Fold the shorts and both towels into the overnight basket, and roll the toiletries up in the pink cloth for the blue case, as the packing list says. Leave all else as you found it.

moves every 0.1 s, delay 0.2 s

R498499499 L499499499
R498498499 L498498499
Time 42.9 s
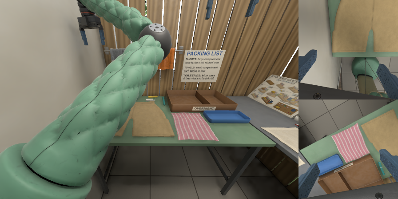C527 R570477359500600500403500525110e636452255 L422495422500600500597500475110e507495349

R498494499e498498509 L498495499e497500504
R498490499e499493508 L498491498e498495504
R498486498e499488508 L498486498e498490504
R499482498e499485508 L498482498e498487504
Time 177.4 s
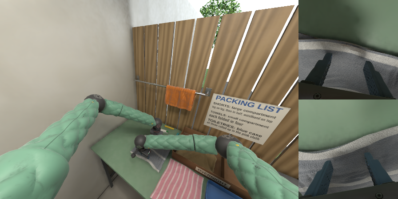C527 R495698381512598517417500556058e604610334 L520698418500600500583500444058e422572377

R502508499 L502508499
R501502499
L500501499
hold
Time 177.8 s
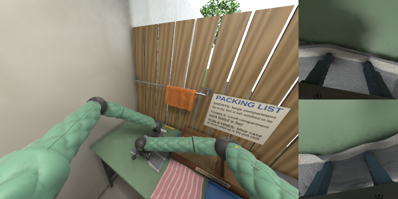C527 R495703381512598518417500556058e603612333 L521703419500600500582500443058e424576377

hold
hold
hold
hold
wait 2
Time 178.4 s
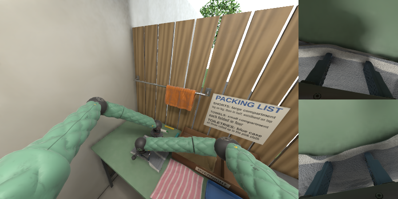C527 R495703382512598518417500556058e603613334 L521703419500600500582500443058e424576378

R501501499
hold
hold
hold
R501501499500500500494 L501501499500500501494
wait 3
R501500499500500501493 L500500499501499500493
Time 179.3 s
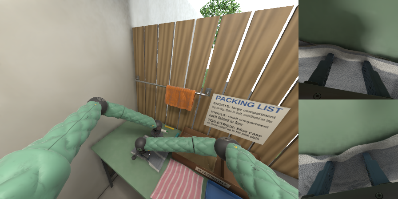C527 R495703382512598518417500556053e603613333 L521703419500600500582500443052e424576378

hold
R501501499500500500500 L500501499500500500500
hold
R501501499500500500493 L500501498500500500493
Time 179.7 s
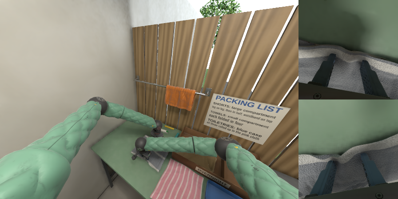C527 R495703382511598518417500556046e604613333 L521703419500600501583501444046e424576378

hold
hold
hold
R501501499500500500492 L499501499500500500493
hold
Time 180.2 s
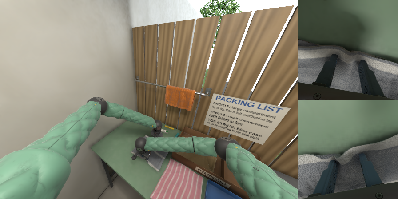C527 R495703382511598517417500556040e604613333 L521703419500600500583500444039e424576378

hold
hold
R501501499501501500493 L500501498500500501493
hold
R501501499500500500500
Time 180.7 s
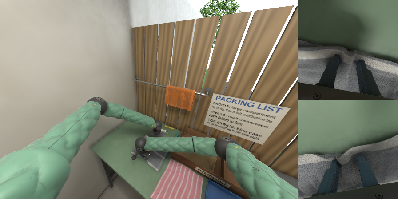C527 R495703382512598517417500555032e603613333 L521703420500600500583500444032e424576378

hold
R501501499500500500492 L500501498500500500492
hold
hold
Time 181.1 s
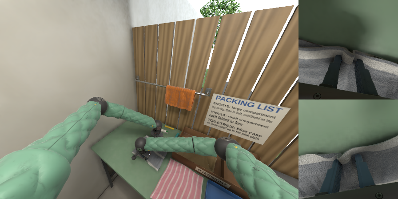C527 R495703382512598518417500556019e603612333 L521703419500600500583500444019e424576378

hold
R500501499500500500493 L500501499500500500492
hold
hold
hold
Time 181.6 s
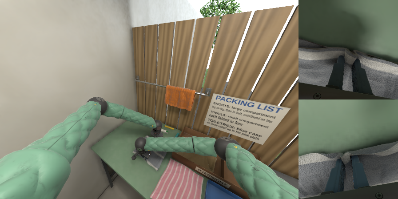C527 R495703382512598518417500556015e603612334 L521703420500600500583500444014e424576378

R501501499500500501493 L500501498500500501493
R501501499500500501493 L500501498500500501493
R501501499500500501494 L500501498500500500494
R500501499500500500494 L500501498500500500494
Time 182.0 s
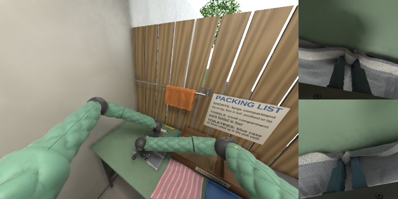C527 R495703382512598517417500556012e603612333 L521703420500600500583500444013e424576378

R500501499500500500494 L500501498500500500494
R500501499501500500495
R501501499501501500495
R501501499500501500495
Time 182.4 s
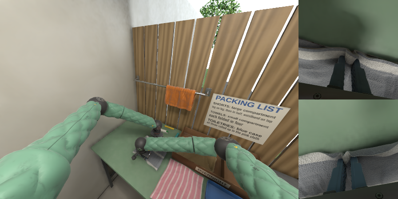C527 R495703382512598517417500555010e603612333 L521703420500600500583500444012e424576378

hold
hold
R500492499 L500493498
R500483499 L500483498
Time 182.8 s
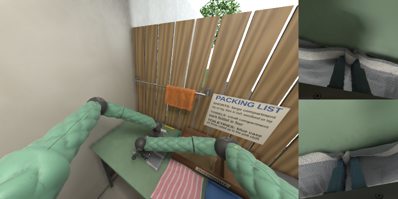C527 R495703382512598517417500556010e603612333 L521703420500600500583500444012e424576378

R500475499500500501500 L501475499
R500471498 L501471498
R501468498 L501467498
R500465498 L501464499
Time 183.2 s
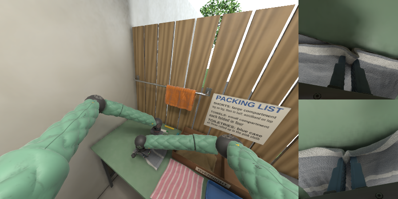C528 R495696381511598517417500556010e605609333 L521696419500600500583500444011e422573377

R500463499 L502463499500499501500
R500462499 L502462499e501485501
R503460499 L504460498e502483501
R506459497e502490502 L505458498e501483500
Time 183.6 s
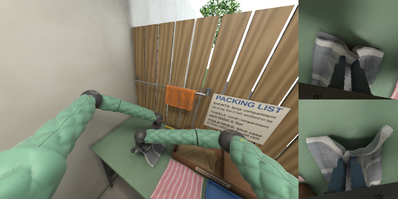C527 R495681381511598518417499556010e607602336 L521681419500600500583501444011e419565377

R509459497e509482501 L508458497e503484500
R510462495 L509461496500500500500e506487501
R511461495 L512462495
R513466494 L513465494
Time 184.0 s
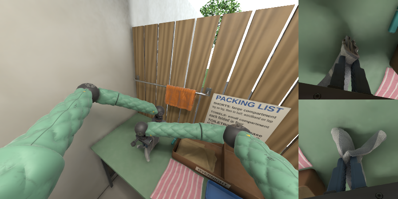C528 R498664380511598518417500556010e611595337 L523664418499600500583501444011e417555377

R516469493 L516469492
R518473491 L519472491
R520476490 L520476490
R521479489 L521479489
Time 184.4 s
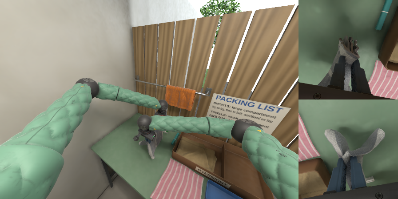C528 R503651378511598518417499556010e617586336 L529651416500600500583500444011e418547377

R520482489 L520481489e520496503
R517485491 L517484491e519498503
R510490494 L510491494e512502502
hold
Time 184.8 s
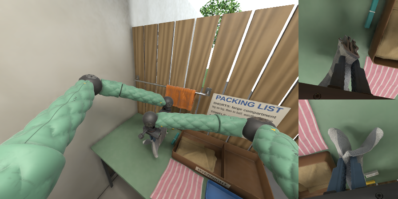C527 R511642374511598518417499556010e626581333 L537642412499600500583501444011e423543377

L500499499
hold
hold
hold
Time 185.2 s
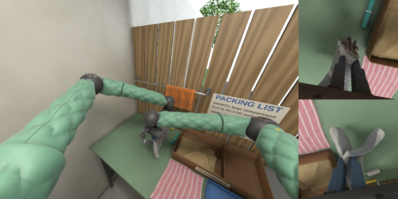C527 R513641374511598517417500556010e628579332 L539641412500600500583500444011e424541377

hold
B500500497
B500500488
B501500475
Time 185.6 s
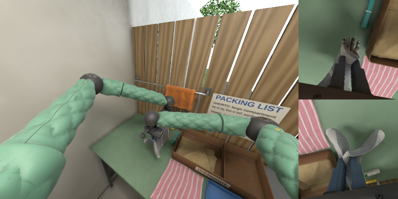C527 R513641374511598517417500556010e628579332 L539641412500600500583500444011e424541377

B501499461
B501499450
B501499440
B502499432
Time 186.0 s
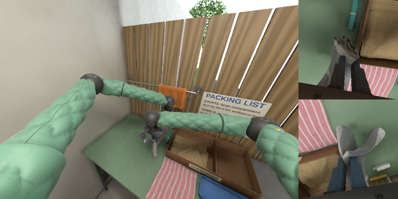C528 R514641374512598517417500556010e627579334 L540641411500600500583500444011e423542376

B502499425
B501499426
B501499426
B501499429
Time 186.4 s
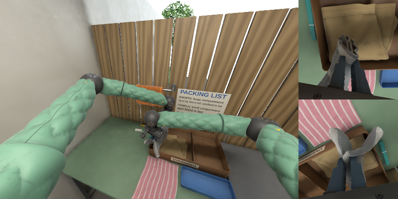C528 R513641374511598517417500556010e625579335 L539641411499600500583501444011e420541375

B501499437
B501498447
B501499458
R499499499 B501500471
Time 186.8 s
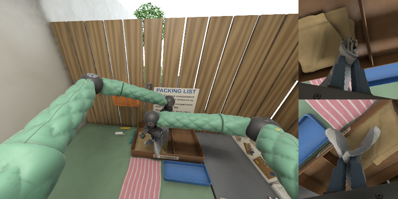C528 R513641374511598517417499556010e625579335 L538641411499600500583501444011e421541376

B501500485
hold
hold
hold
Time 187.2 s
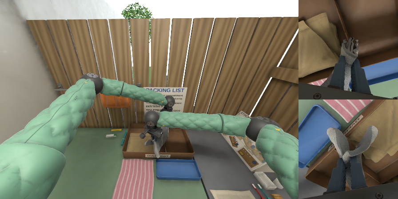C527 R512641374511598517417499556010e627579332 L538641412499600500583501444011e423541377

hold
hold
hold
hold
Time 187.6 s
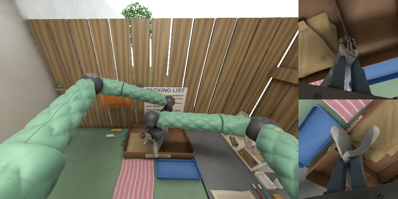C528 R513641374511598517417500556010e628579332 L539641412500600500583500444011e425541377

hold
hold
hold
hold
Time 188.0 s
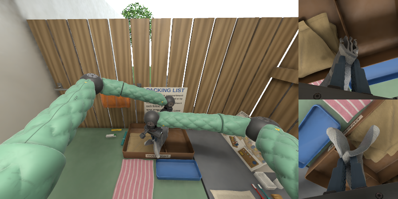C527 R513641374511598517417500556010e628579332 L539641412500600500583501444011e424541377

hold
hold
hold
hold
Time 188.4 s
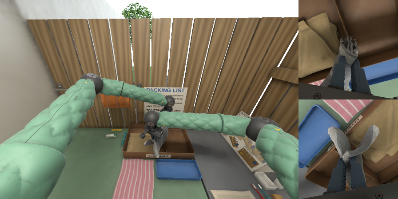C527 R513641374511598517417500556010e628579332 L539641412500600500583500444011e425541377

hold
hold
hold
hold
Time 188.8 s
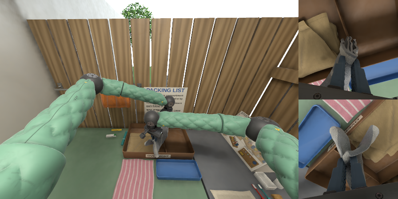C527 R513641374511598517417500556010e628579332 L539641412500600500583500444011e424541377

hold
hold
hold
hold
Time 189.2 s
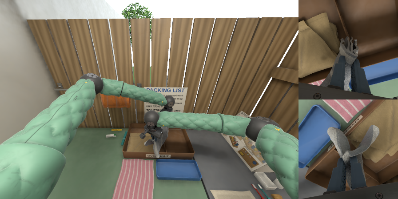C527 R513641374511598517417500556010e628579332 L539641412500600500583500444011e424541377

hold
hold
hold
hold
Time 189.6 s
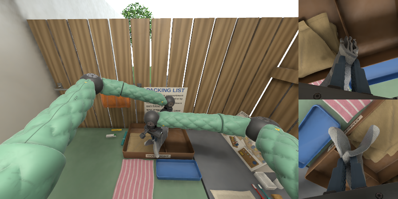C527 R513641374511598517417500556010e628579332 L539641412500600500583500444011e424541377

hold
hold
hold
hold
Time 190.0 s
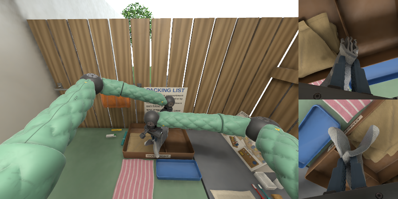C527 R513641374511598517417500556010e628579332 L539641412500600500583500444011e424541377

hold
hold
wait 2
R502498502500498500500 L498498504500498500500
R502498505500495500500 L495498509500495500500
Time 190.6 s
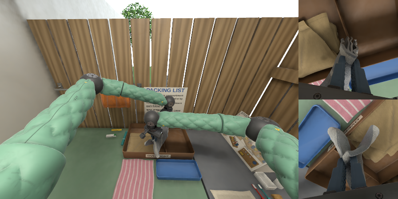C527 R513641374511598517417500556010e628579332 L539641412500600500583500444011e424541377

R502499507500494500500 L493499512500493500500
R503499507500493500500 L493499513500493500500
R504499508500492500500 L492499514500493500500
R504499508501492500500 L492499515501492500500
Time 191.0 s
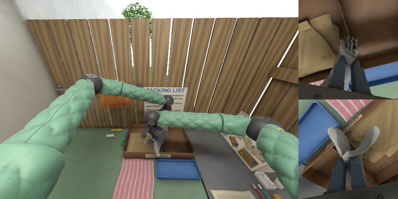C527 R513641376510598518414500551010e628579332 L537641415500600500586500449011e423542377

R503499509501492500500 L492499515501491500500
R504499510500491500500 L492498515500491500500
R505499511500491500500 L491499516500491500500
R505500511500490501500 L490500517500490500500
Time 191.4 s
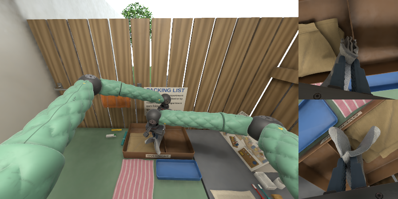C528 R515641380508598519409500540010e630577332 L533641422500600500592500460011e422543377

R506502513500490501500 L489501519500490500500
R507504515500490500500 L488503520501490500500e509509503
R508506517501489500500 L487506521501489500500
R508509517501488500500 L488508520501488500500
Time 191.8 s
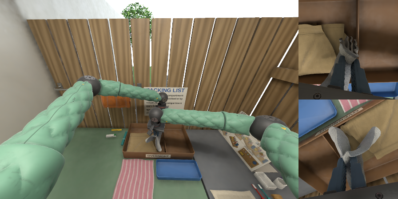C528 R517642386505598520404500527010e631577331 L529642430500600500596500473011e420545377

R508512515500488500500 L489511517500488500500
R507513510500489500500 L493514512500489500500
R507518505500492500500 L497519506500492500500
R507522500 L502522500501496501500
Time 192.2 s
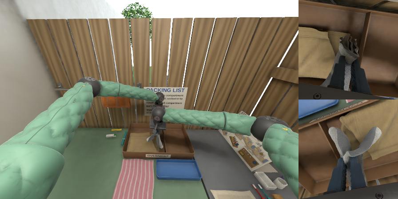C528 R520646393502598521401500510009e633577330 L523646439500600500599500490011e420547377

R507526498 L506525498
R508525498501500501500 L509525498
R511520498501500502500 L513520499500500501500
R516515498500500503500 L517514498500500503500e534517505
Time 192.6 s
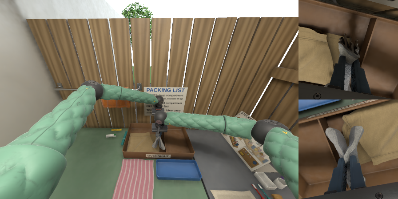C528 R523656395501598520400500503008e634582328 L523656441499600500600501498011e423552378

R523511498500500504500 L523510498501500504500e540514505
R528509498500500504500 L529508497501500504500e546513504
R530508497500500504500 L530508497500500504500
R529508497500500504500 L528508498500500504500
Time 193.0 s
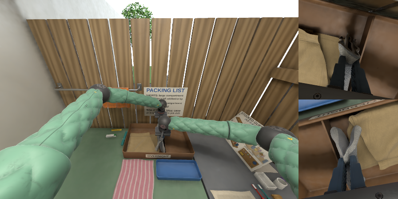C528 R529664395497598521400496503008e640586323 L530664440496600500600504498011e433557379

R526511498500500504500 L526511498501500503500
R524512498 L524513498501500502500
R522513499501500502500 L522512499501500502500
R521513499501500502500 L521512499500500502500
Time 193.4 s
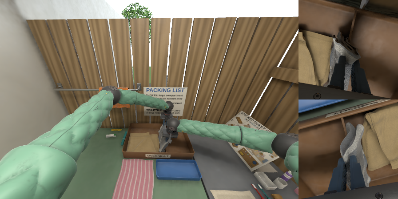C527 R541669394491597521400491503008e649589315 L542669440491600500600509498011e447560380

R521514498500500502500 L521514498
R520514498500500502500 L520514498501500501500
R520514498 L519514498501500501500
R518514498500500501500 L519513498500500501500
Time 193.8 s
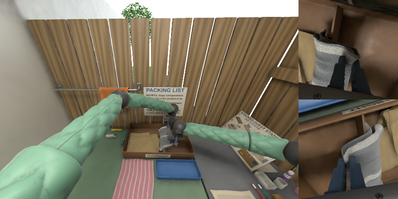C528 R550675394488597521401488503008e655591308 L552675440488599500599512498011e459566379

R518514499 L517513499500500501500
R517514499 L517514498
R515513499 L516514498
R515514498 L515513499
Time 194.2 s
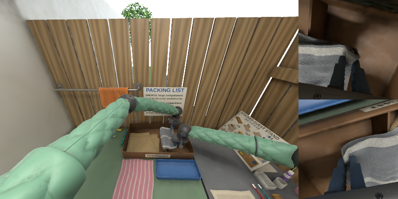C527 R559682394487597521401486503008e659594303 L560682440486599500599514498011e469572377

R515512498 L514512499
R515512498 L514511498501500499500
R514510499500500499500 L514510498
R513510499500500498500 L513510498500500498500
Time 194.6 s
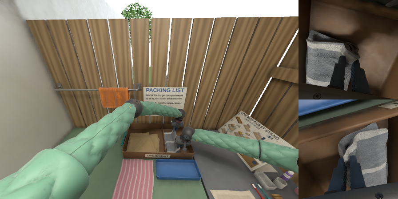C527 R566688394487597521401486503008e661596299 L567688440486599500599514498011e478579374

R512509499500500498500 L512509499500500497500
R512509499500500498500 L511508499500500497500
R511508499500500497500 L511507498
R510507498 L510505498501500498500
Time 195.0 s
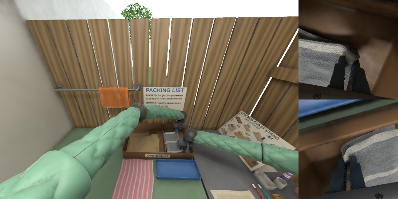C527 R572693394489597521401488503008e662597297 L573693440488599500599512498011e484584372

L505503498
R501500499500500499500
L498498499
hold
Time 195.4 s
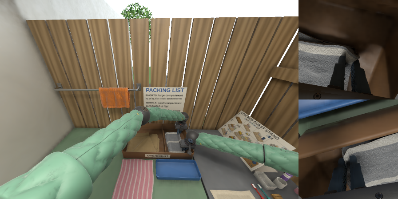C527 R576696393491597521401490503008e663598296 L577697439491600501600509498011e488587370

hold
hold
hold
R498499499
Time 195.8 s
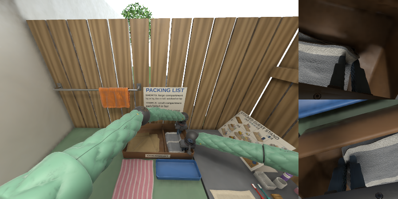C527 R576696394492597521400491503008e663598296 L577697439491600501600509498011e488588370

hold
hold
R499498499
hold
R499498499500500500522 L499498499500500500518
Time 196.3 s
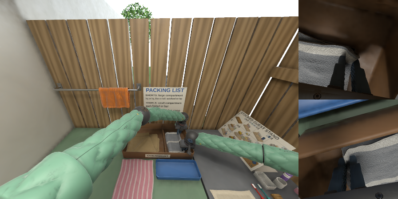C527 R576697394492597521400491502008e663598297 L577697439491600501600509498011e488588370

hold
hold
hold
hold
hold
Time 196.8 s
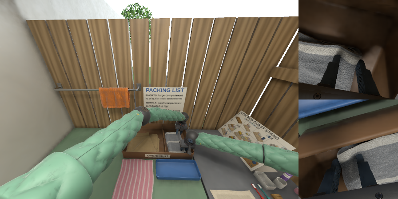C527 R576696394492597521400491503030e663598296 L577697440491600500600509498029e489588369

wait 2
R503493499500500497500 L502491498500500497500
R506486499500500494500 L505484499500501494500
R505478499500500494500 L504477499500501494500
R502474499500500495503 L501474499500500495503
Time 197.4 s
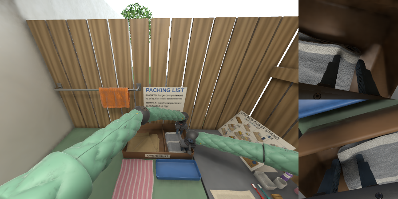C527 R577695394494598521400494502030e663597297 L578695439494600500600506498029e487587370

R500470498 L500469498e501490501
R498468496500500498506 L498468496499500498506e501488501
R496466494 L497464493
R494466491500500499504 L494465491500500500504
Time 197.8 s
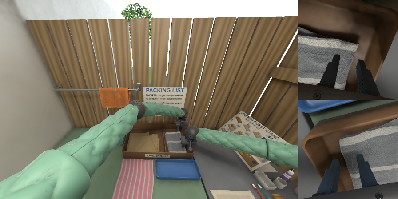C528 R579684393500598521400499503036e665591297 L580684439500600500600501497035e481580373

R493465489 L492465489500500500500
R491467487500500500503e503485501 L492466487500500500503
R491469485e503487500 L492469486
R492473483499500500503 L492472485500500500503
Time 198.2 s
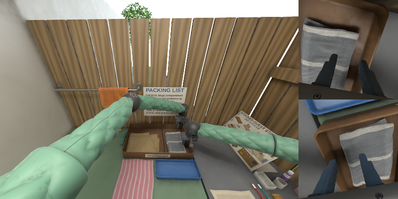C527 R576670389501598521400500503043e667585296 L577670435500600500600500497042e474569377

R492475480 L491475484
R492478478 L492478483
R492481477500500500500 L492480483
R492483477500500500504 L492482482499500500504
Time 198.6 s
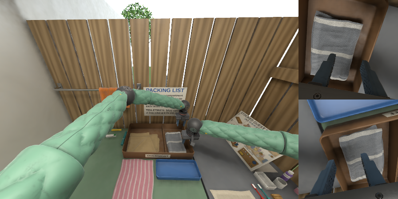C527 R573659382501598521400500503046e670579295 L575659429500600501600500497045e466559379

R493486479 L493486484
R494489482 L494489487
R495493489 L496493492
hold
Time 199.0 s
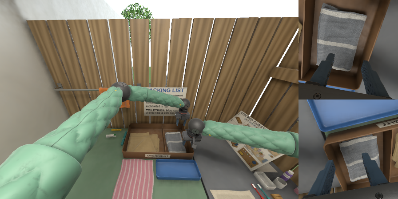C527 R571653373501598521400500503050e673576292 L572652423500600500600500497049e460553380

hold
L499499499
hold
hold
